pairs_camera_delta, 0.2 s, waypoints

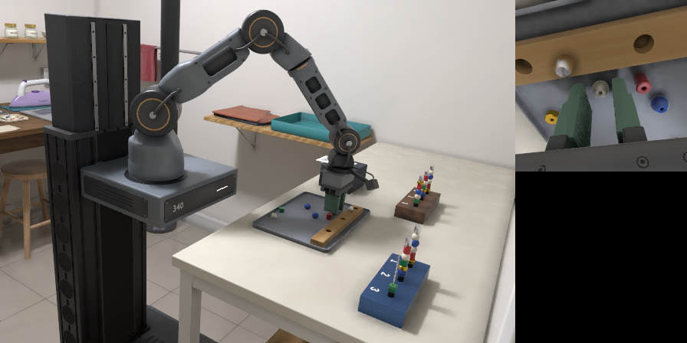R 207 94 1181, -9 94 32, -55 22 -81, 24. Base. Camera 477, 8 -94 -32

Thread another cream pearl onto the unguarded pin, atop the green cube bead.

position x=+0 y=+8 z=+2 rotation rx=+0.0 ry=+0.0 rz=-0.1 | base forward=+0 left=+0 turn_left=+0.0
